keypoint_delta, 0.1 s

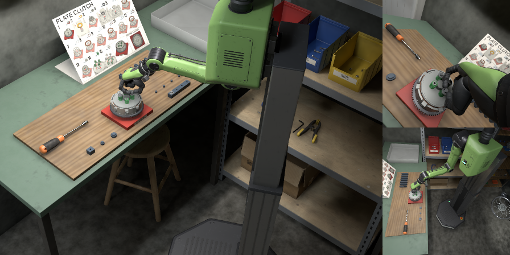R -184 1355 1614, 1 100 0, -90 1 44, 0, tips 10 36 106, 26 54 108, 7 45 70, -10 41 63. Base. Camera 2317, 3 69 73, 100 -4 0

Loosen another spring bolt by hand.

R500500500504501498496501502t501497500i500504500m500500499r500500500 B500500500
